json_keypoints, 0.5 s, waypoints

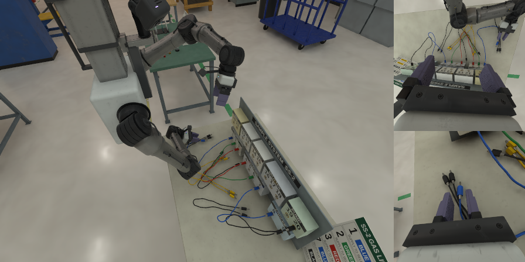R 324 42 46, 87 -15 -47, -17 -99 0, 28. L 401 -166 524, -34 -21 -92, 17 94 -28, 94. Base. Camera 175 -768 1033, 13 66 -74, 96 -26 -6
{"right": {"points": [219.8, 60.3, 102.2, 328.4, 65.9, 46.0, 320.2, 18.9, 45.8]}, "left": {"points": [441.8, -140.2, 634.0, 410.5, -111.8, 508.0, 391.1, -219.4, 540.2]}, "base": [0.0, 0.0, 0.000]}

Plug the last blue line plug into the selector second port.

{"right": {"points": [240.0, 66.0, 92.4, 348.7, 63.7, 36.2, 337.2, 17.4, 36.1]}, "left": {"points": [441.9, -139.9, 633.9, 410.7, -111.6, 507.9, 391.3, -219.2, 540.1]}, "base": [-0.1, 0.0, 0.000]}
